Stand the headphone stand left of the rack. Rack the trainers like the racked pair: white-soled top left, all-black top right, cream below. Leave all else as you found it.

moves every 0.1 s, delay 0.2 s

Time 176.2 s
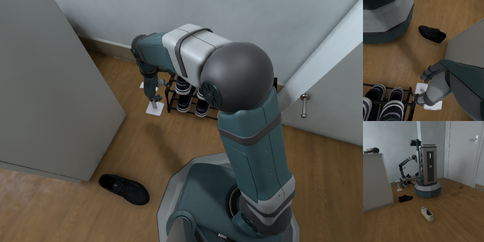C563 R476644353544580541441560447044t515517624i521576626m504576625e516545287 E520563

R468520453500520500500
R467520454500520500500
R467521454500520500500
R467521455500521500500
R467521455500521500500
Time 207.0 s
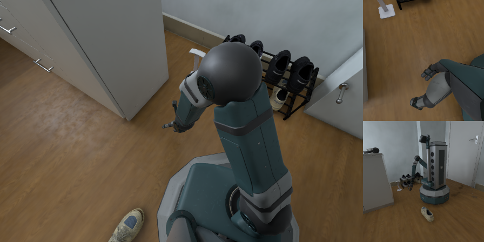C563 R482687334428568514570570517062t515508624i521586626m504586625e518549295 E520563

R452496473490506495500
R458496476492505495500
R463497479494505495500
R469497483495504496500
R475497486497504496500
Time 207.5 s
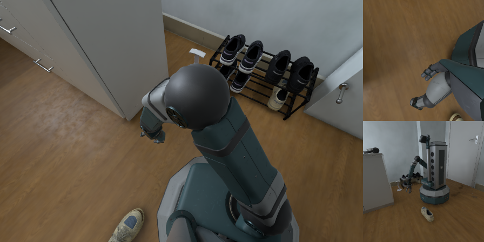C563 R457685320435576509576565496062t515508624i521586626m504586625e505550285 E520563

R480498489497503497500
R486499493498502498500
hold
R499500500500500500500
hold
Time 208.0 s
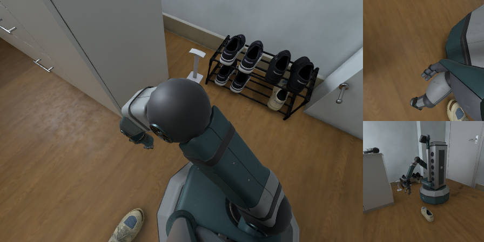C563 R447684314441580509579560488062t515508624i521586626m504586625e498553281 E520563

hold
B500500502
R500499500 B500500509
B500500521
R499500499 B500500533
B500500543
B500500553
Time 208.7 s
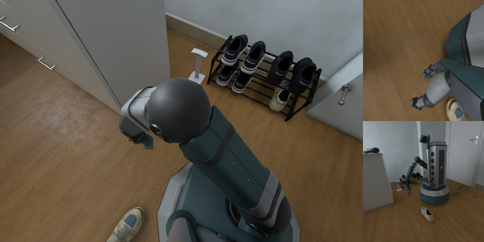C563 R447684314440580509579560488062t515508624i521586626m504586625e497553280 E520563

B500500561
B500500569
R500500499 B500500574
B500500579
B500500581
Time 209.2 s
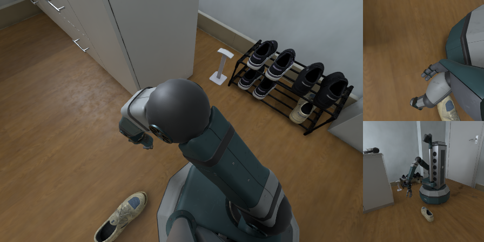C563 R447684314440580509579560488062t515508624i521586626m504586625e496553279 E520563

B500500583
B500500584
B500500582
B500500578
B500500574
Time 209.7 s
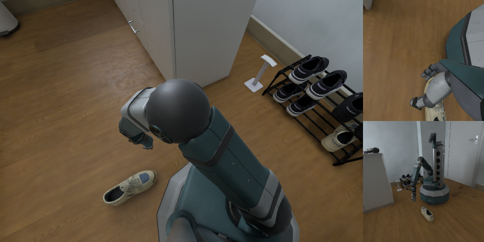C563 R447684314440580509579560488062t515508624i521586626m504586625e496553279 E520563

B500500568
B500500560
B500500551
B500500541
R500499501 B500500531
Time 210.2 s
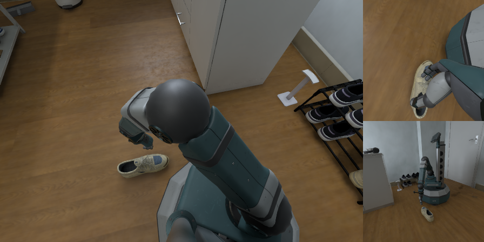C563 R447684314440580509579560488062t515508624i521586626m504586625e497553280 E520563

B499500520
R501500501 B500500510
B505500510
B514500523
B523501542
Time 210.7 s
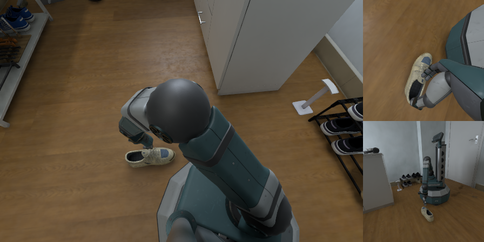C563 R447684314440580509579560488062t515508624i521586626m504586625e498553281 E520563

R499500499 B531502557
B535502564
B536502563
B532502557
B525501546
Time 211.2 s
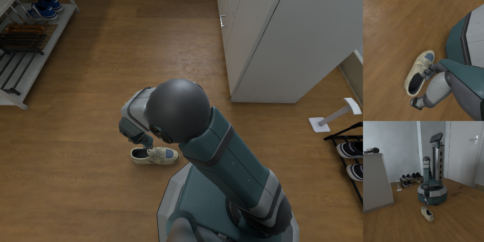C563 R447684314440580509579560488062t515508624i521586626m504586625e497553281 E520563

B515501527
R501499501
hold
hold
hold
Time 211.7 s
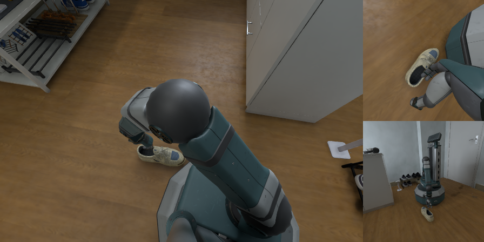C563 R447684314440580509579560488062t515508624i521586626m504586625e498553281 E520563

R496515501t500504500i500498500m500496500
R491530502t500511500i500489500m500488500
R488541503500499500500t500511500
R488542503t500504500i500496500m500495500
R491541502t500503500i500497500m500498500
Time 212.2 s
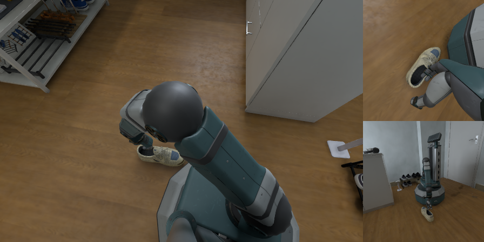C563 R445690315441580509579560488054t515512624i521582626m504581625e494558283 E520563

R494537501t500501500i500496499m500499500
R496532501t501509499i500491499m500496499
R497528501500499500500t500503500i500497500m500498500
R497522500t500499500i500502500m500501500
R498516500
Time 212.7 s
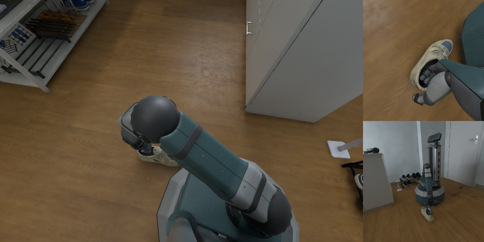C563 R440712316440580508579560489034t516522624i521571625m504573625e484577288 E520563

R499508500
Rt500499500
R500500500
hold
Rt500505500i500496500m500495500
hold
Ri500496500m500495500
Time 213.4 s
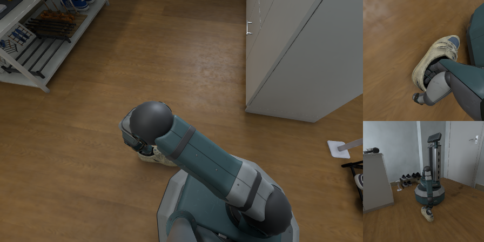C563 R440717316440580508579560490039t515519624i521574625m504574625e483580289 E520563

Rt500503500i500496500m500495500
Rt500503500i500496500m500495500
Rt500503500i500496500m500495500
Rt500503500i500496500m500495500
Rt500503500i500496500m500495500
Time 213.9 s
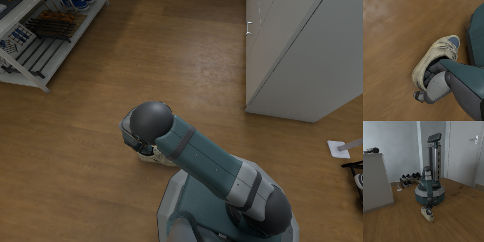C563 R440717316440580508579560490025t515526624i521567625m504566625e483580289 E520563

Rt500504500i500496500m500495500
Rt500504500i500495500m500495500
Rt500504500i500495500m500501500
Rt500504500i500501500
Rt500503499i500497499m500497499
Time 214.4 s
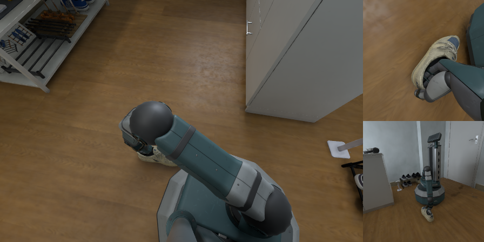C563 R440718316440580508579560490016t516530624i521562625m504560626e483580289 E520563

Rt501511497i499492497m500493498
Rt501516494i499486495m500492497
Rt501513496i499490497
R500498500
R500489500
R500477500
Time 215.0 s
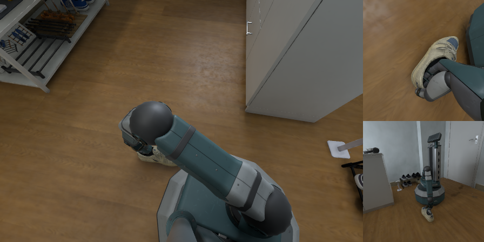C563 R440717316441580507580560490010t516533623i520559625m504559625e483580289 E520563

R499464500
R499456500t501512496i500490496
R499449501t501512496i500489496m500494498
R500446501t501513495i500488495m500494497
R500447500i500487495m500494497
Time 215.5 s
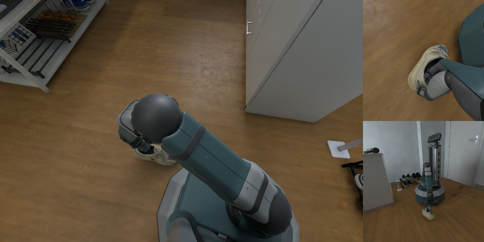C563 R440702316441580508579560490005t516537622i521559625m504557625e487570286 E520563

R500451500t501512496i499486495m500492497
R500456500i499485494
R500460500t501510497m500491496
R500466500
R500472500
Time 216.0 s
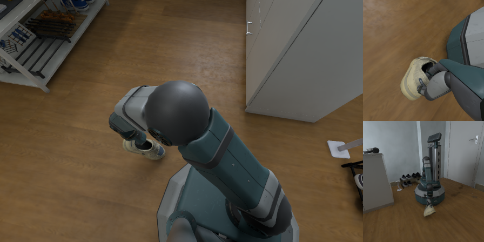C563 R440675316440580508579560490002t515540621i521559625m504557626e499551279 E520563

R500483500
hold
hold
hold
R514494507500500501500m501490495
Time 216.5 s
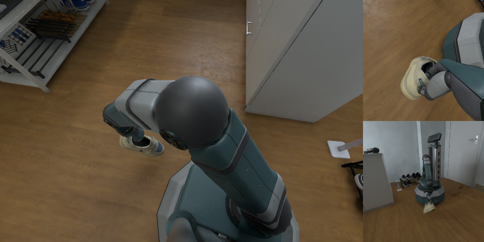C563 R440667316440580508579560490002t515540621i521559625m504557626e502547276 E520563

R529489514501500501500
R542483521502500502500
R550482524502500502500
R555479527502501502500
R557479528503502501500
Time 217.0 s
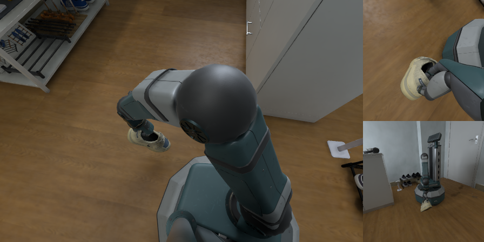C563 R452663322438578509577563491002t515540621i521558625m505556625e510543277 E520563

R558479528503502501500t501508498
R559479528503503501500
R560479528504503501500
R561480525504503501500
R565483519505502500500
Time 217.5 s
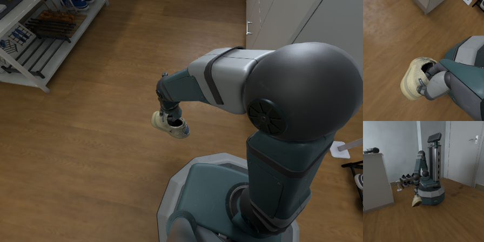C563 R485651338436575517575566492002t515540622i521558625m505556625e532533273 E520563

R567486514505502499500
R569488510505502499500
R570488508505503498500
R571488507505503497500
R571488507505503497500
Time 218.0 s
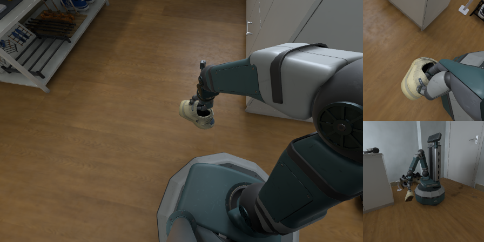C563 R514645344437574525575566495002t516540622i521558625m505556625e543529267 E520563

R571490503505503496500
R572491497505503495500
R572493489505503494500
R571495483505503493500
R571496481504503493500
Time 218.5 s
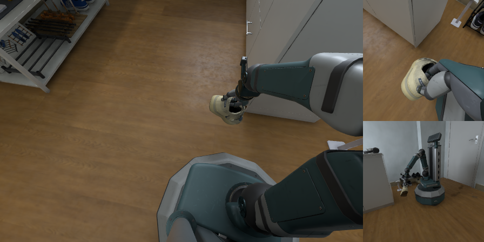C563 R548640345443575534579562497002t516540622i521559625m505555625e550527257 E520563

R571496479504503492500
R571497476503503491500
R569498473502503491500
R566501467501503490500
R563503460501503489500
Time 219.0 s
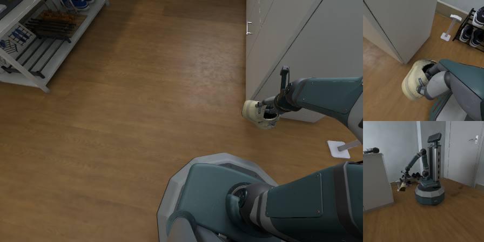C563 R584638334455579542586551496002t516540622i520559625m505555625e551527250 E520563

R560504456500503489500t499508497i500484493m500492494
R559505455498503489500
R557506453497503489500
R555507451496503489500i499486494m500492496
R549509447496503489500
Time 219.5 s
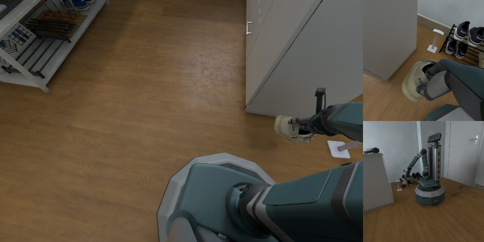C563 R613641314471586543593536491002t516539622i522558625m505555624e552527249 E520563

R544512443495503489500t498508498i499485494
R539513440494503489500
R538514439492503490500
R537514438491503491500
R535515439491503491500
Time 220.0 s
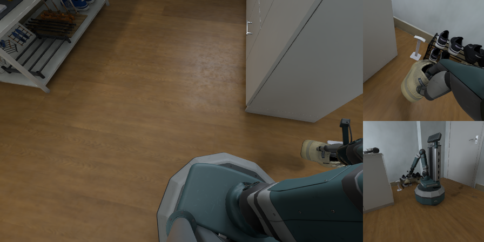C563 R633647290487592536597520485002t516539622i522558625m505555624e557527250 E520563

R530518438491503491500
R524521436490503492500
R519523437490503493500
R516523439490503494500
R514522442490503495500
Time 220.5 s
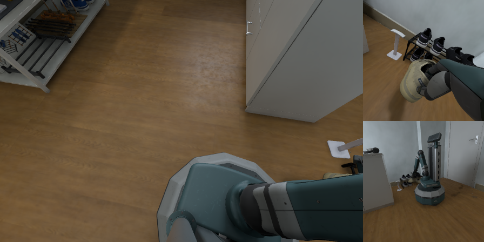C563 R648657260499598522597506478002t516539622i522558625m505555625e571529249 E520563

R512520447491502495500
R511518453491502496500
R510516459492501497500
R508514465493501497500
R507512470494501497500t501508498m500490494
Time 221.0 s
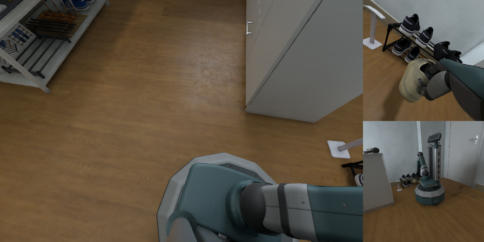C563 R654668234506600506596496474002t515539622i522557625m505556625e587535241 E520563

R505509476495501498500
R504506482
R503503489498500499500
hold
R500499499499500498500
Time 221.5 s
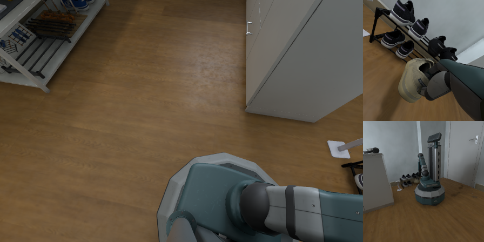C563 R657673221507600499596493473002t515539622i522557625m505556625e594540235 E520563

R500498500
Rt503509497i498486493m500489493
R502500500500500498500
R509511498499500495500
R517522496498500492500
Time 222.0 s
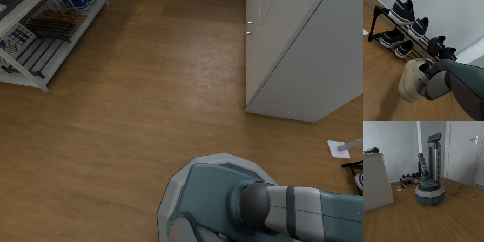C563 R657673221508600498596492473002t515539622i521557625m505556625e595541234 E520563

R523528495497500491500
R525528495497500490500
R525529494497500489500
R525529494497500489500
R526527494497500489500
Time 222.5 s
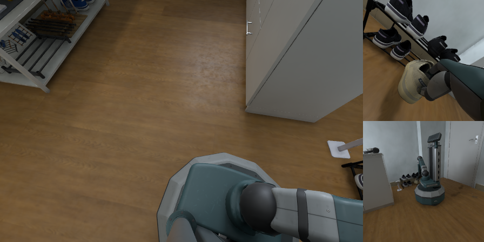C563 R668686218520598494594479474002t515539622i520557625m505556625e608552230 E520563

R528525494498500490500
R532519494498500492500
R536513494499499495500
R538507494499499497500
R539505494
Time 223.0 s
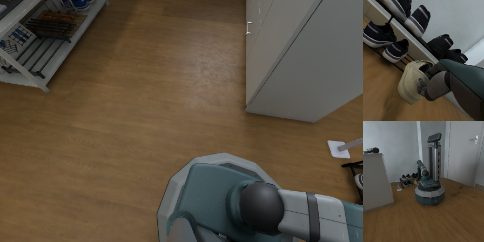C563 R683698214534594491591465475002t515539622i520557625m505556625e622571227 E520563

R539504494
R539505494500499498500
R537507494
R535508495
R531509496t503508498i500485493m499488493
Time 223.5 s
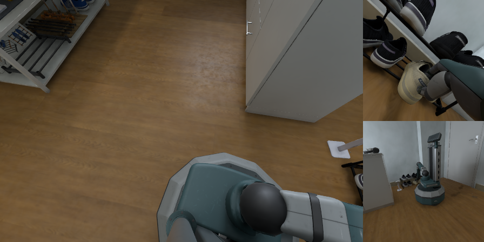C563 R705703211534593491591464477002t515539622i520557624m505556625e627583227 E520563

R526509497500499499500
R520508498500499501500
R515506498500500502500i500486494m501490494
R509502499
Rt503509498i500485493
